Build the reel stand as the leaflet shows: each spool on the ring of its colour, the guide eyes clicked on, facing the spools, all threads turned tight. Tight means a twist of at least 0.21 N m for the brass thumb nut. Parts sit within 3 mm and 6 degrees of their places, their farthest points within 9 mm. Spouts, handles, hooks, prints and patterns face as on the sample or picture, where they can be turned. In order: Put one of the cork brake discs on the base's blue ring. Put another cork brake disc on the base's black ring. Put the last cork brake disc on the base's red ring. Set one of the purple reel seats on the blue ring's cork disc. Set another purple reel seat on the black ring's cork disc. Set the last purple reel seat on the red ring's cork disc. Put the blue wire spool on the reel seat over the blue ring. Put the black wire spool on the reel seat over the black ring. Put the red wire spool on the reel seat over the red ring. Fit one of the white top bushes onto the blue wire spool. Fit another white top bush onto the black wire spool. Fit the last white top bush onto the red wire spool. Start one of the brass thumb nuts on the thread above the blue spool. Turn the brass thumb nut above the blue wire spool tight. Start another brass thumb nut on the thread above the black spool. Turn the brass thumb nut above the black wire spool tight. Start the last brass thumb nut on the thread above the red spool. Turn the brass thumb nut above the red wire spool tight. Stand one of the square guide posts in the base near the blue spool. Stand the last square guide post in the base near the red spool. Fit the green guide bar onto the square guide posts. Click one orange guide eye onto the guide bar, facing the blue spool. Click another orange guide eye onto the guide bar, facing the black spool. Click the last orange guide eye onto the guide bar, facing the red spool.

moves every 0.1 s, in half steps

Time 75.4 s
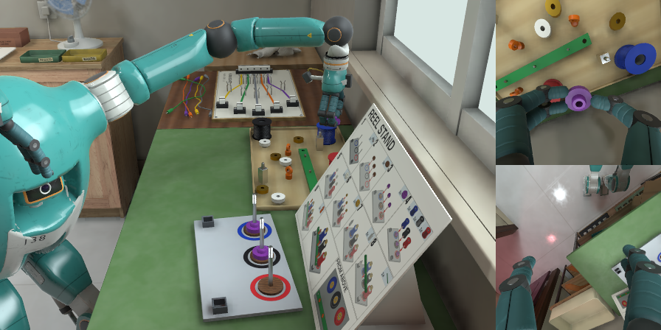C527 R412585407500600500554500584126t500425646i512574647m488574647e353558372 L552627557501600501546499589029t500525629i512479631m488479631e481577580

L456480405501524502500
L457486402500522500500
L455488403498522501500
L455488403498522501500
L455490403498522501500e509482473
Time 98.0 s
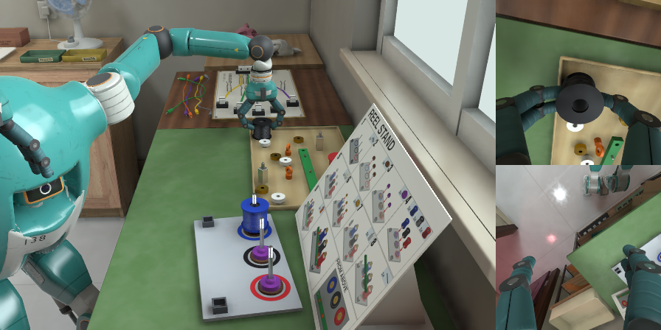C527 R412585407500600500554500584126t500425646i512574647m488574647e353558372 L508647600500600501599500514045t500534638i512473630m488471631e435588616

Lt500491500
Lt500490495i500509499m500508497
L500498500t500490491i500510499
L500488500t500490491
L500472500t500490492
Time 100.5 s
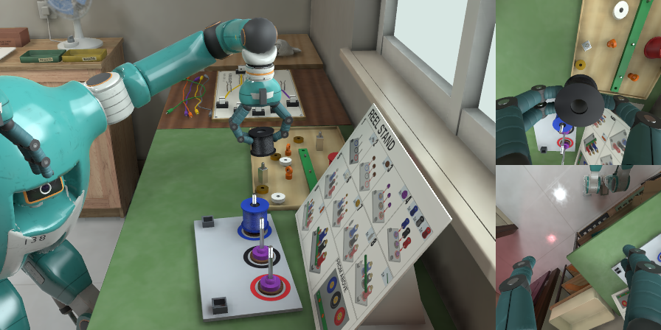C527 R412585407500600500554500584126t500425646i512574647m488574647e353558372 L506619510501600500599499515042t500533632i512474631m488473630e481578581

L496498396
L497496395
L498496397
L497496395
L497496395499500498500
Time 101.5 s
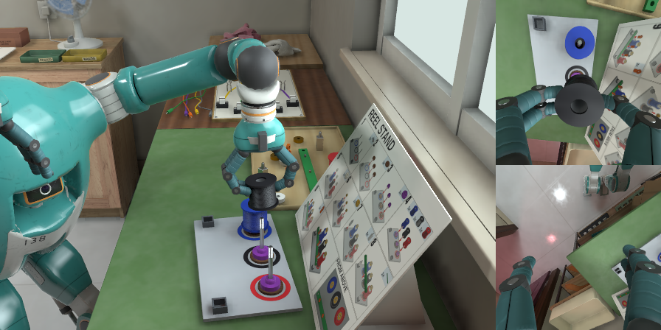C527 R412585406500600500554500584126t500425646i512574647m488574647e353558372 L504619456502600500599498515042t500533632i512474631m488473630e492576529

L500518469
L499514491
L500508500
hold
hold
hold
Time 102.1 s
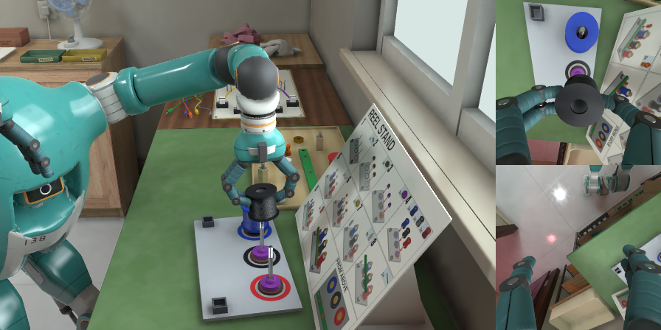C527 R412585407500600500554500584126t500425646i512574647m488574647e353558372 L504622454502600500599498515042t500533632i512474631m488473630e492578526

hold
L499510503503500508500
L498522504504500514500
L498540501503500512500
L500552500
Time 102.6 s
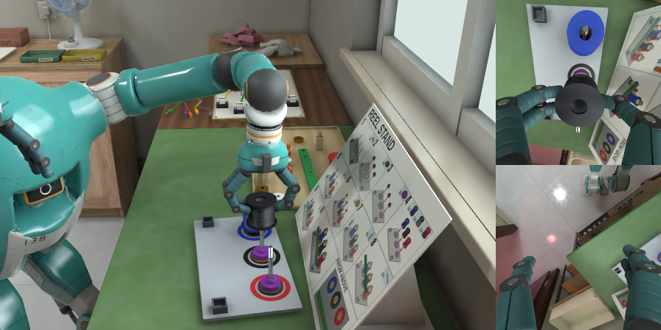C527 R412585407500600500554500584126t500425646i512574647m488574647e353558372 L504629454494600502599505515042t500533632i512474631m488473630e493581525

L501560502
L501560502
L500548500
L500534500
L500522500
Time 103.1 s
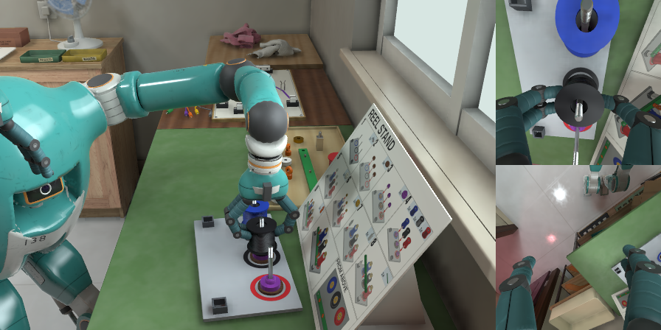C527 R412585407500600500554500584126t500425646i512574647m488574647e353558372 L504642454495600502599505515042t500533632i512474631m488473630e494587526

L500516500
L500508500
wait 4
Lt500495499i500505499m500503500
L500498500t500501500i500501500m500501500
L500496500t500502502i500499500m500499500
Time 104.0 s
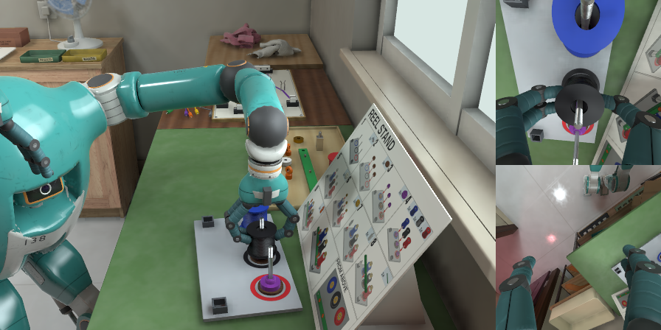C527 R412585407500600500554500584126t500425646i512574647m488574647e353558372 L504643454495600502599505515044t500534633i512474631m488473631e495588527

L500492500t500502504i500497500m500497500
L500480500t500503506i500496500m500496500
L500464500t500506508i500488507m500489509
L500442500t500508509i500488511m500488512
L500426504
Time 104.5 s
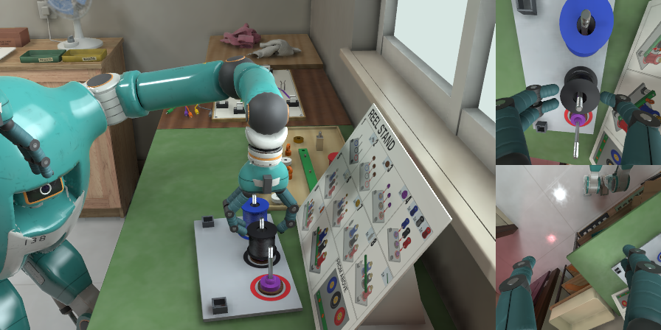C527 R412585407500600500554500584126t500425646i512574647m488574647e353558372 L504635454495600502599505515062t500541642i512463638m488462638e494585526

L513424525t500502503i500496505
L528436551499502498500t500498498m500500501
L541464576500500496500t500498496
L548490590500500496500
L552504597e500502583
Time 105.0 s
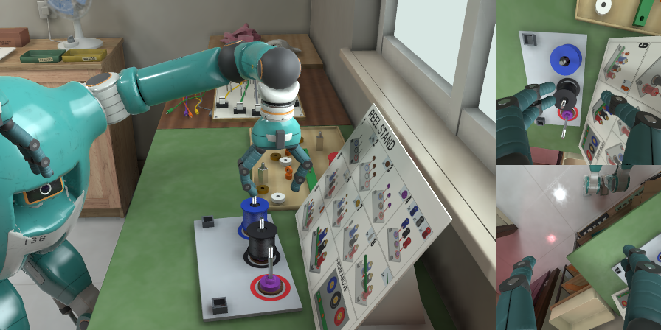C527 R412585407500600500554500584126t500425646i512574647m488574647e353558372 L512622470497600501599503515066t500542642i512459643m488459643e494580539

L554508596501500497500e495502581
L554510596500500496500e492502576
L554512596
L554512593499500498500
L556512592
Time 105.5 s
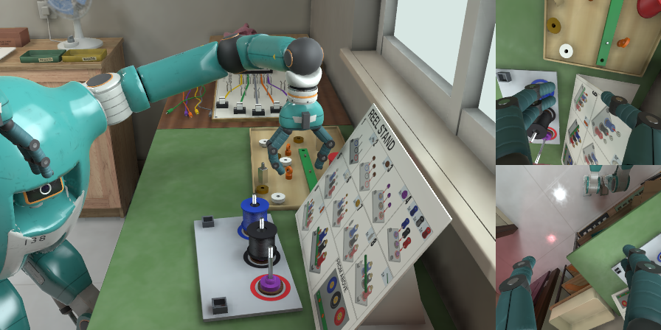C527 R412585407500600500554500584126t500425646i512574647m488574647e353558372 L527625496499600500599501515066t500542642i512459643m488459643e491581560

L557514594501500497500
L557516594
L561516592
L561516589
L560518590
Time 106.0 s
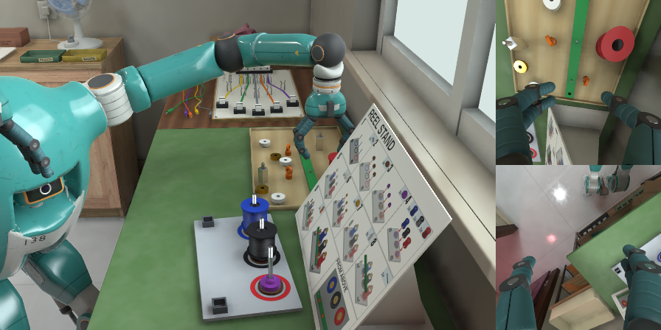C527 R412585407501600500554500584126t500425646i512574647m488574647e353558372 L543629522500600500599500515066t500542642i512459643m488459643e488584570

L557520587e494504513
L550524575e499504506
L538526556e501508502
L521526534e501506502
L510520515e501506502
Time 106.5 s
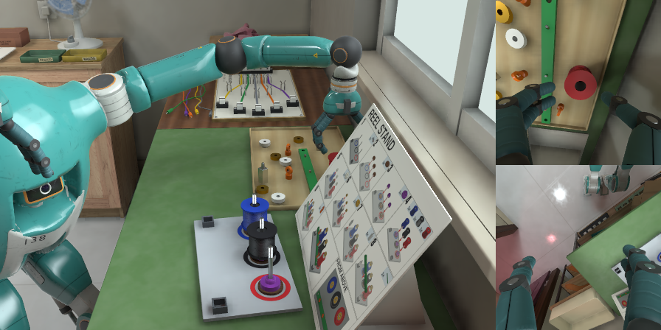C527 R412585407500600500554500584126t500425646i512574647m488574647e353558372 L555635540500600500599500514066t500542642i512459643m488459643e488586572

L502510503
L500504500
hold
hold
hold
L499514498
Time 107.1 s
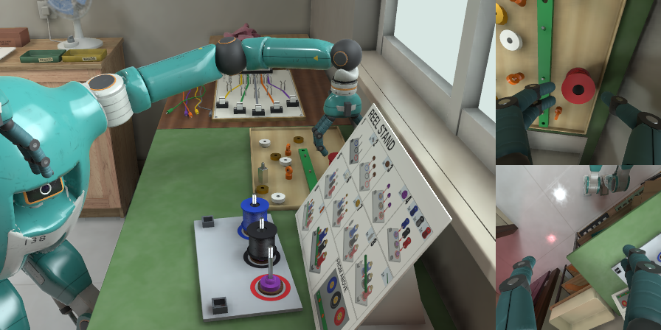C527 R412585407500600500554500584126t500425646i512574647m488574647e353558372 L555637540500600500599500515066t500542642i512459643m488459643e488586572

L499530498
L500538500
L500538500
L500534500
L499524498
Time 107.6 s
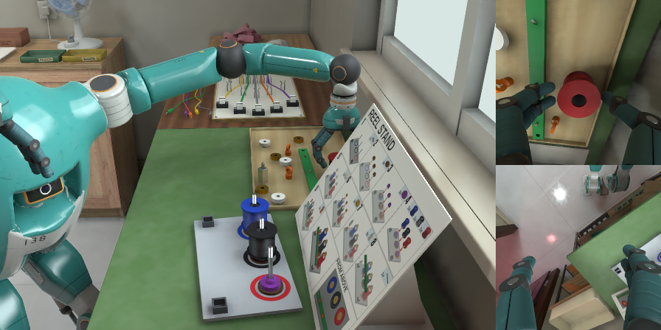C527 R412585407500600500554500584126t500425646i512574647m488574647e353558372 L555646540500600500599500515066t500542642i512459643m488459643e488589573

L499512498
hold
hold
L501500502t500498497i500504494m500504494
L501502502t500492492i500512488m500512488
L500502500t500488488i500512489m500512489
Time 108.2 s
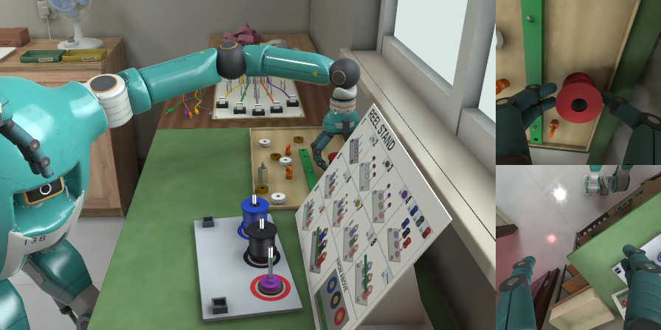C527 R412585407500600500554500584126t500425646i512574647m488574647e353558372 L555647540500600500599500515062t500541640i512462640m488462640e488590573

Li500511493m500511493
Lt500494495i500502498m500502498
Lt500499504i500502499m500502499
Lt500502509i500504498m500505498
Lt500498507i500508497m500509497
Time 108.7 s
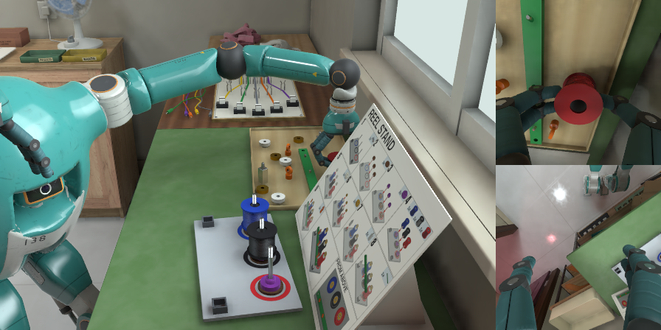C527 R412585407500600500554500584126t500425646i512574647m488574647e353558372 L555648540500600500599500515045t500534635i512472631m488471631e488590573

Lt500493502i500508497m500508497
Lt500490497i500509498m500509498
L500500500t500487490i500507499
L500488500
L500470500
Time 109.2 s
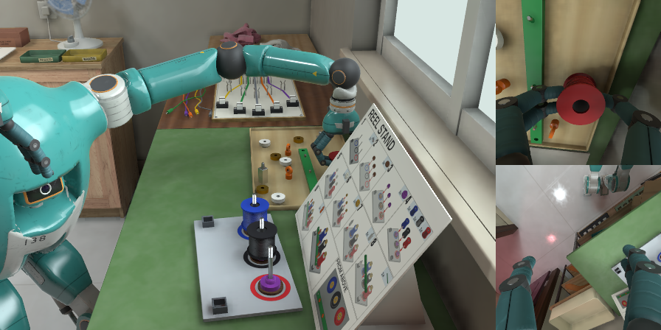C527 R412585407500600500554500584126t500425646i512574647m488574647e353558372 L555647540500600500599500515042t500533635i512475631m488474631e488589573

L500444500t500490494i500508498
L498422497
L491410482
L480408465
L466424443
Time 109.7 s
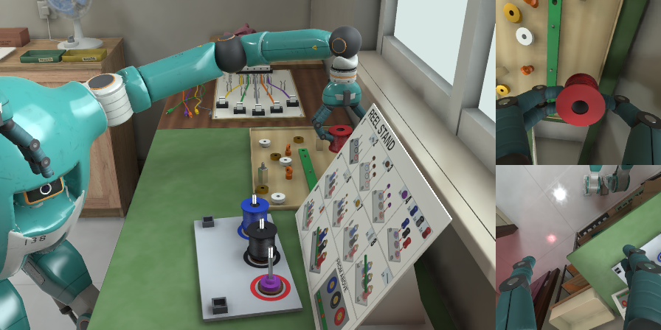C527 R412585407500600500554500584126t500425646i512574647m488574647e353558372 L553626536500600500599500515042t500534633i512475631m488474631e488584570

L455446422e503476479
L449466409e504480476
L447478408
L446484407
L446484404
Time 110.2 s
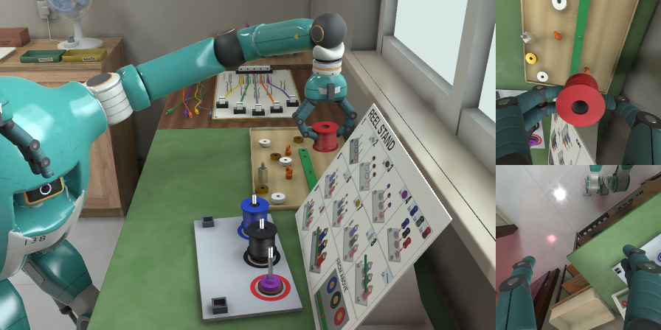C527 R412585407500600500554500584126t500425646i512574647m488574647e353558372 L539617512501600501599499515042t500534633i512475631m488474631e490579564

L447486401
L448488403
L451492403
L454494401e508488434
L459498398
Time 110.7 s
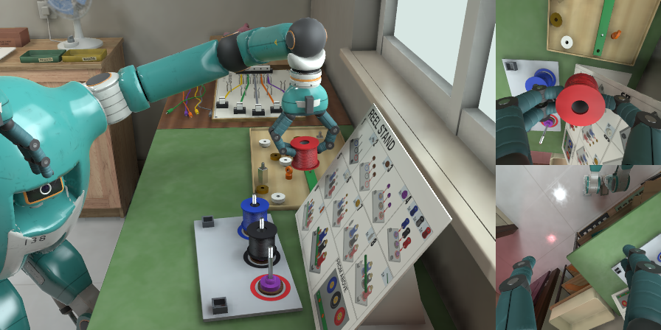C527 R412585407500600500554500584126t500425646i512574647m488574647e353558372 L526614485501600501599499515042t500534633i512475631m488474631e492577548

L461502397
L464506395
L467506395498500501500
L467506395
L467506395
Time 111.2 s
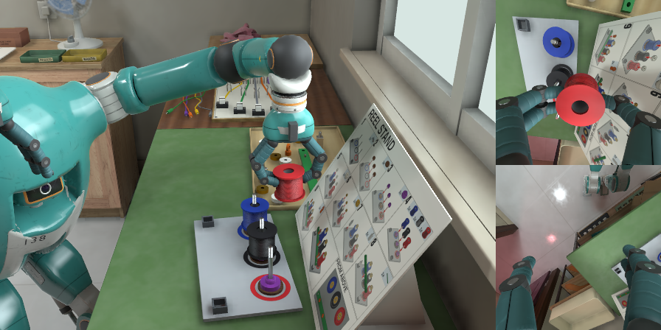C527 R412585407500600500554500584126t500425646i512574647m488574647e353558372 L516615457500600500599500515042t500534633i512475631m488474631e491577524

L465508397500500500500
L468512402
L475518419
L481522441
L490522469
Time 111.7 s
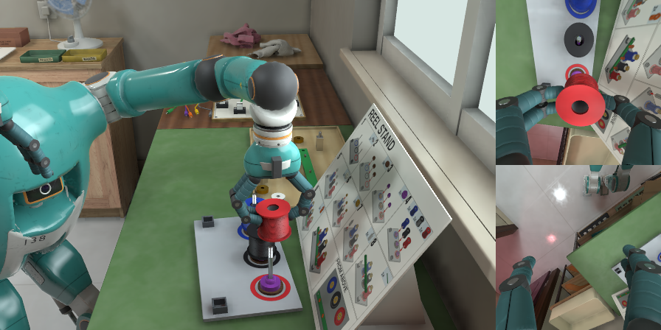C527 R412585407500600500554500584126t500425646i512574647m488574647e353558372 L508620433499600501599501515042t500534633i512475631m488474631e483578500

L496518490
L500510500t500489496i500507499m500507499
hold
hold
hold
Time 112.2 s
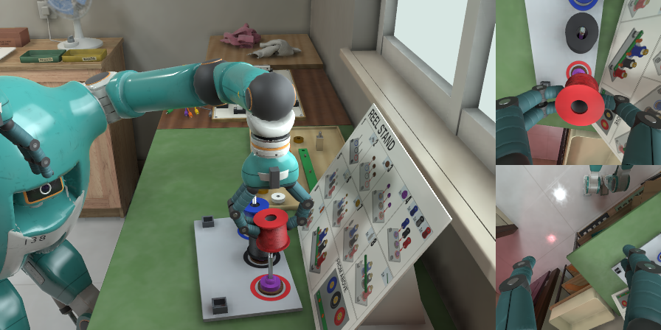C527 R412585407500600500554500584126t500425646i512574647m488574647e353558372 L508622431500600500599500515042t500533633i512474632m488474632e483580500

hold
L498510501498500508500
L498524501499500513500
L500540500499498510500
L497552499
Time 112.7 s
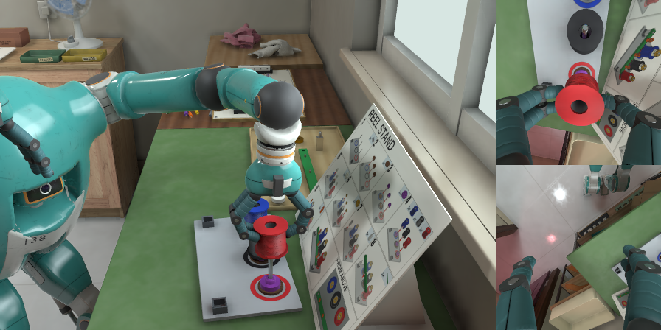C527 R412585407500600500554500584126t500425646i512574647m488574647e353558372 L507627432493600500599507515042t500533633i512474632m488474632e484583500

L498560501500500500500
L500560500
L502548499
L500534500
L500522500
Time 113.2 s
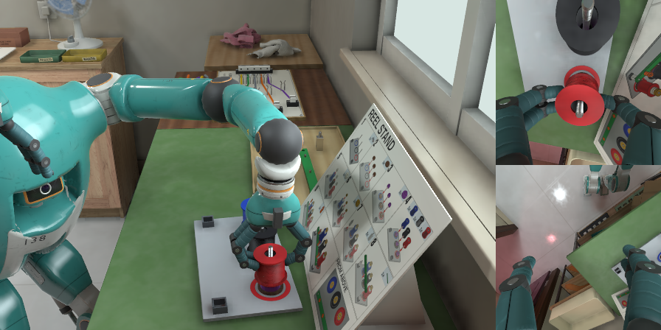C527 R412585407500600500554500584126t500425646i512574647m488574647e353558372 L507641432493600500599507515042t500533633i512474632m488474632e487590502

L501516502
hold
L500502500
hold
hold
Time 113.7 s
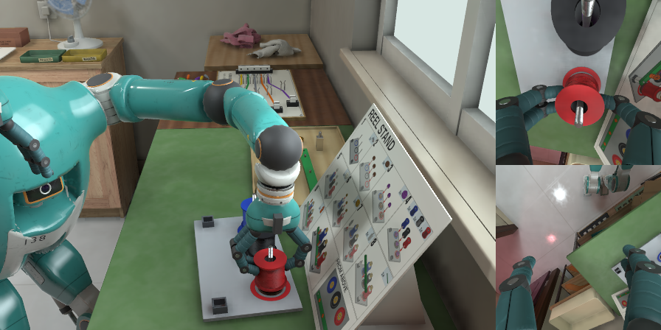C527 R412585407500600500554500584126t500425646i512574647m488574647e353558372 L507643432493600500599507515042t500533632i512474632m488474632e487591502

hold
L500500500t500494499i500504499m500504499
L500498500t500499500i500501500m500501500
L500496500t500502502i500499500m500499500
L500492500t500502503i500497500m500497500
L500482500t500504506i500496500m500496500
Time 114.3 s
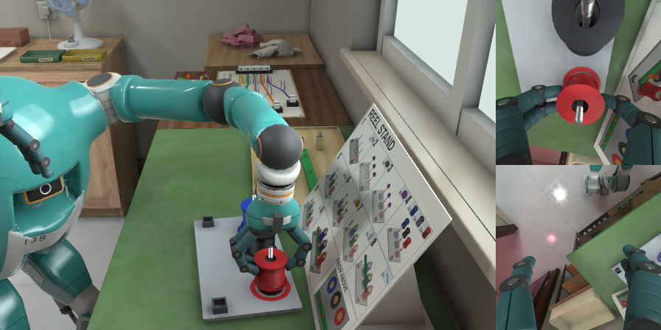C527 R412585407500600500554500584126t500425646i512574647m488574647e353558372 L507643432493600500599507515046t500536635i512473632m488472632e487591502

L500468500t500506508i500488506m500488506
L500448500t500509510i500486511m500487511
L499432503t500506506i500489509m500490509
L502426522t500502503i500496505
L505434549t500498498m500500501
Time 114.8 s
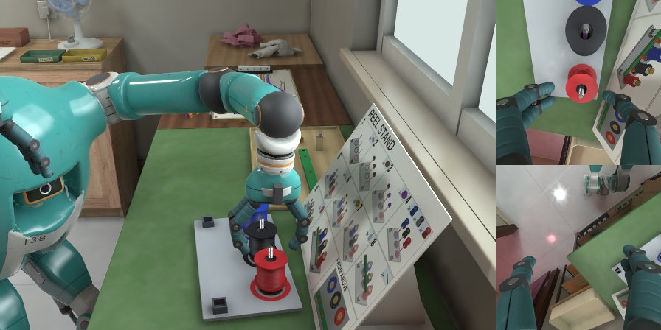C527 R412585406500600500554500584126t500425646i512574647m488574647e353558372 L507628433493600499599507515070t500545646i512458642m488458642e486584503

L509464577502502499500t500497496e528476577
L511494595501506497500e535490603
L510512602
L510516602501504497500
L510518602
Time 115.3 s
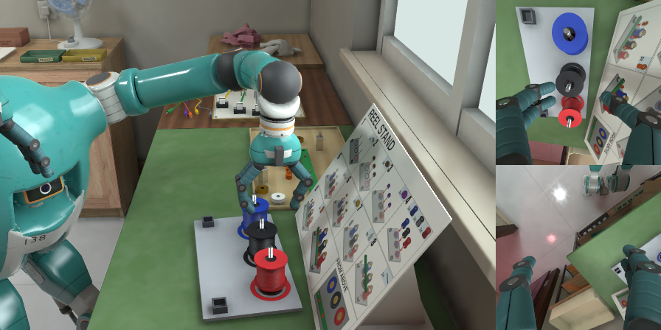C527 R412585407501600500554500584126t500425646i512574647m488574647e353558372 L510625456495600500599505512066t500542642i512459643m488459642e494581529

L513516603502504499500
L513516603501504497500
L510518602501504497500
L510518602
L511520600502504499500
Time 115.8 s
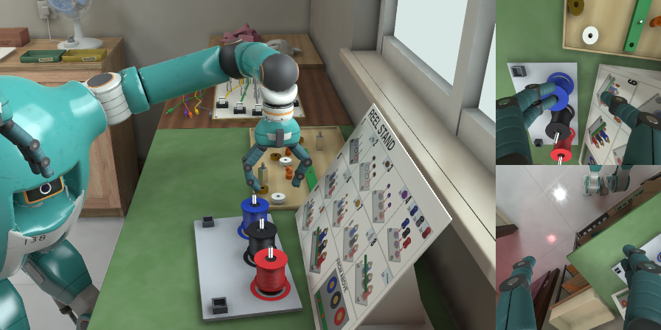C527 R412585407500600500554500584126t500425646i512574647m488574647e353558372 L513630487498600500600502509065t500542642i512459643m488459642e493583557

L511528595501504497500
L510542586501504497500
L508552561
L505554535
L502544515e494504513
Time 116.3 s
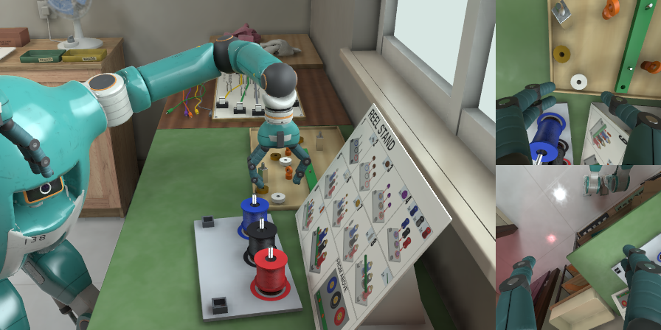C527 R412585407500600500554500584126t500425646i512574647m488574647e353558372 L515641506500600500600500506065t500542642i512459643m488459642e487586575

L500528504e498498504
L500512500
hold
hold
hold
hold
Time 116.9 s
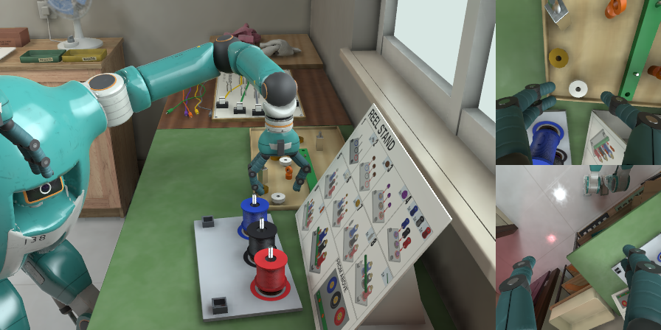C527 R412585407500600500554500584126t500425646i512574647m488574647e353558372 L515645507500600500600500506065t500542642i512459643m488459642e486586575

L500518500t500496495i500508489m500508489
L500536500t500489489i500512488m500512488
L498540501t500489489i500511490m500511490
L500532500t500492492i500503496m500503496
L500518500i500502499m500502499
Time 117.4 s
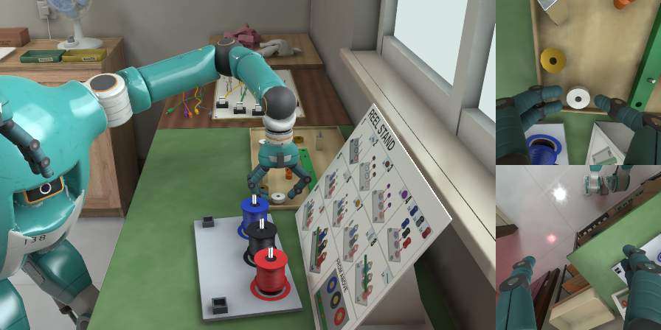C527 R412585407500600500554500584126t500425646i512574647m488574647e353558372 L515652507500600500600500506042t500530631i512471631m488471631e487588575

Lt500499501i500502499
Lt500506507i500504499m500504499
L500500500t500507505i500501500m500501500
Lt500494498i500504500m500505500
L500502500t500489495i500511500m500511500
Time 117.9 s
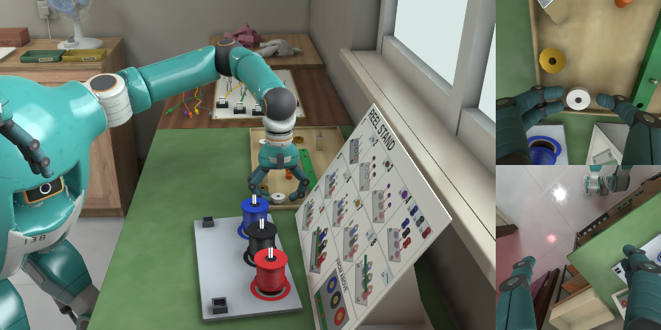C527 R412585407500600500554500584126t500425646i512574647m488574647e353558372 L515653507500600500600500506043t500533634i512473631m488473631e487588575

hold
Lt500490498i500505500m500505500
Lt500502499i500500499m500500499
Lt500501498i500500499m500500499
Lt500500498i500503498m500503498
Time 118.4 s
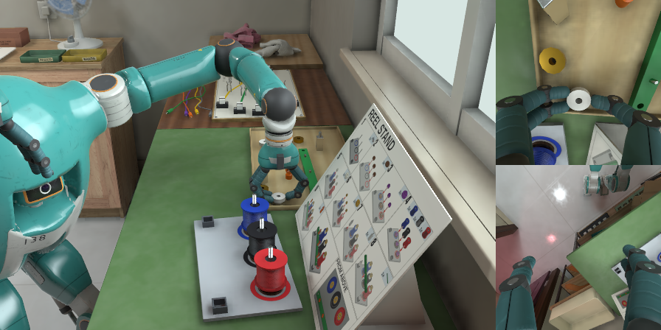C527 R412585407500600500554500584126t500425646i512574647m488574647e353558372 L515653507500600500600500506027t500525629i512481630m488481630e487588575

Lt500497498
Lt500495499i500505499m500506499
Li500505499
hold
L500498500t500495499i500505499m500505498
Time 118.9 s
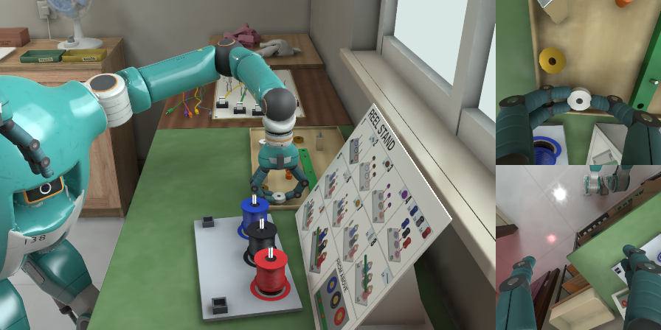C527 R412585407500600500554500584126t500425646i512574647m488574647e353558372 L515653507500600500600500506024t500524629i512483630m488483631e487588575

L500486500m500505498
L500470500
L500446500
L499424498
L493412485
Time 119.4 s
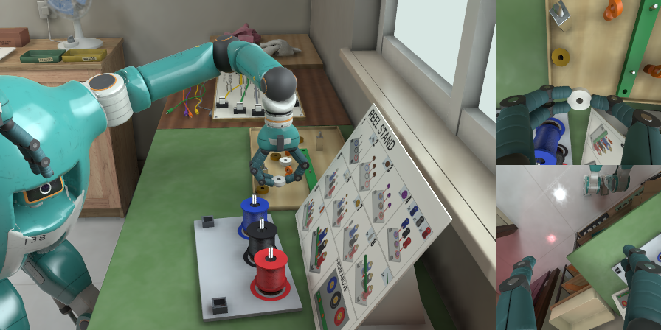C527 R412585407500600500554500584126t500425646i512574647m488574647e353558372 L515640507500600500600500506023t500524630i512483631m488483631e486586576

L486408466
L472426437500496500500e518478446
L462450418501492502500e521478432
L456472407501490502500e523488421
L457486406500490500500e521494418
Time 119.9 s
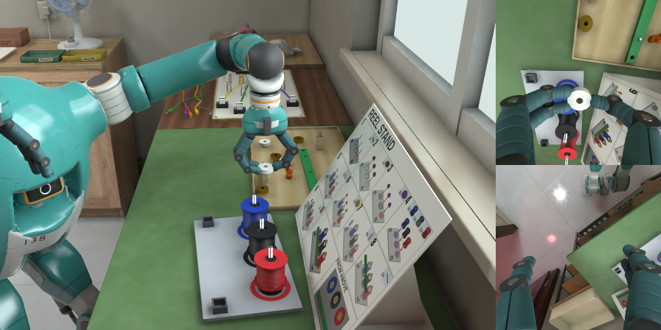C527 R412585407500600500554500584126t500425646i512574647m488574647e353558372 L506625487500600501599500512023t500524630i512483631m488483631e491581560

L464502421500492500500
L472512442
L485520469
L496518490
L500510500
